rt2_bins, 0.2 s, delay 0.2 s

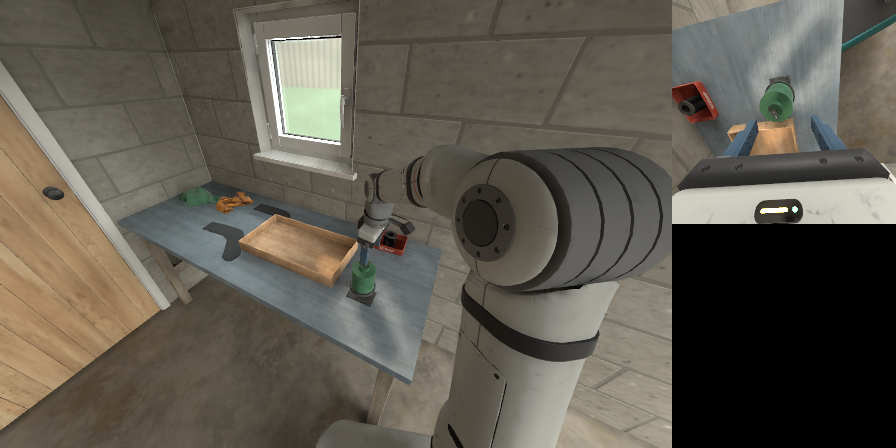R 528 129 270, 12 3 -99, -90 42 -9, 76. Base. Camera 10 162 727, 81 11 -58, 14 -99 0

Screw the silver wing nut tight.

0 127 128 129 127 128 128 0 128 128 128
